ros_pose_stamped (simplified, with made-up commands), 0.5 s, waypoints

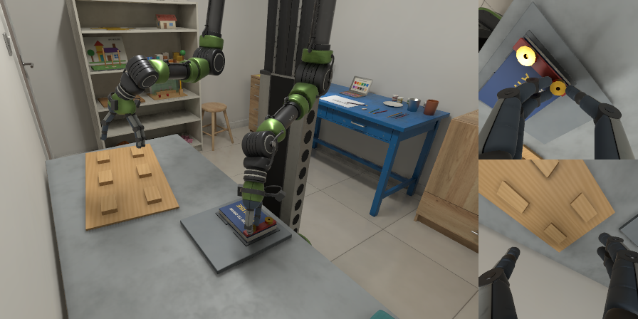R 579 -174 223, 19 5 -98, -47 88 -5, 122, tips 0 -70 146, 12 69 147, -12 69 147. L 453 294 66, -3 -2 -100, 86 50 -4, 20, tips 0 20 145, 12 -18 146, -12 -16 146. Base. Camera 957 701 611, -65 -60 -46, -69 73 2
right_pose: {position: {x: 0.5790, y: -0.1740, z: 0.2233}, orientation: {x: -0.246, y: 0.965, z: 0.000, w: 0.097}}
right_gripper: {position: 0.1219}
right_thumb: {thumb_x: 0.0000, thumb_y: -0.0701, thumb_z: 0.1455}
right_index: {index_x: 0.0115, index_y: 0.0691, index_z: 0.1468}
right_middle: {middle_x: -0.0115, middle_y: 0.0687, middle_z: 0.1465}
left_pose: {position: {x: 0.4531, y: 0.2939, z: 0.0656}, orientation: {x: -0.499, y: -0.867, z: 0.017, w: 0.009}}
left_gripper: {position: 0.0197}
left_thumb: {thumb_x: 0.0000, thumb_y: 0.0198, thumb_z: 0.1446}
left_index: {index_x: 0.0115, index_y: -0.0182, index_z: 0.1463}
left_middle: {middle_x: -0.0115, middle_y: -0.0158, middle_z: 0.1464}
base: {forward: 0.0000, left: 0.0000, turn_left: 0.000}

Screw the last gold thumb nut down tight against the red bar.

right_pose: {position: {x: 0.5788, y: -0.1741, z: 0.2234}, orientation: {x: -0.246, y: 0.965, z: 0.000, w: 0.097}}
right_gripper: {position: 0.1218}
right_thumb: {thumb_x: 0.0000, thumb_y: -0.0693, thumb_z: 0.1456}
right_index: {index_x: 0.0115, index_y: 0.0684, index_z: 0.1469}
right_middle: {middle_x: -0.0115, middle_y: 0.0686, middle_z: 0.1466}
left_pose: {position: {x: 0.4513, y: 0.2947, z: 0.0656}, orientation: {x: 0.059, y: -0.998, z: 0.026, w: -0.005}}
left_gripper: {position: 0.0335}
left_thumb: {thumb_x: 0.0000, thumb_y: 0.0264, thumb_z: 0.1452}
left_index: {index_x: 0.0115, index_y: -0.0227, index_z: 0.1463}
left_middle: {middle_x: -0.0115, middle_y: -0.0231, middle_z: 0.1463}
base: {forward: 0.0001, left: 0.0000, turn_left: 0.000}
